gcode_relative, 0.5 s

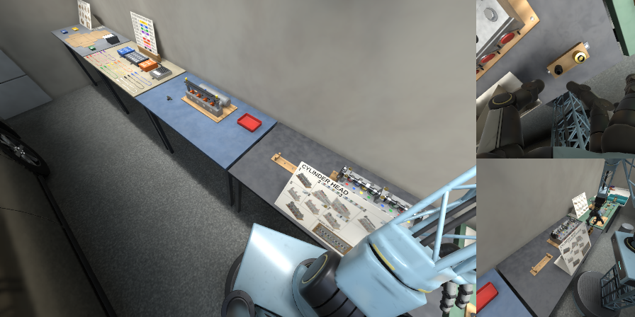R 295 -420 162, 1 1 -100, -87 -50 -1, 42, tips 0 -34 176, 30 124 157, 0 31 178, -30 124 157. Base. Camera 8 227 938, 54 20 -82, 35 -94 0

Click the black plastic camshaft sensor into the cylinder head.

G91 G1 X-6.7 Y-5.4 Z-49.5 A-0.1 B0.2 C-1.2 S41.3
